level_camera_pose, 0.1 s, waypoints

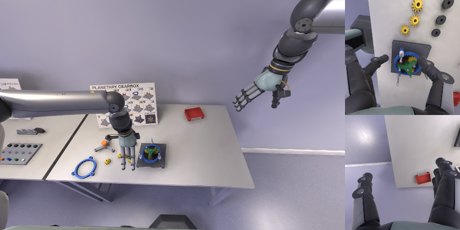R 337 349 385, 0 100 0, -100 0 2, 126, tips 0 -75 145, 23 74 147, 0 74 147, -23 74 147. L -203 605 325, 0 100 -2, -2 2 100, 62, tips 0 43 145, 23 -99 132, 0 -37 147, -23 -103 128. Base. Camera 746, 0 73 68, 100 0 0
R584587346500600500400500502126t500500500i500500500m500500500r500500500 L449651331500600498498502600062t500500500i500500500m500500500r500500500 B500500500

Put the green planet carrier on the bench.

R584587346500600500400500503126 L459651334500600498502502600054t500495499i500498498m500509498r500503503 B501500500
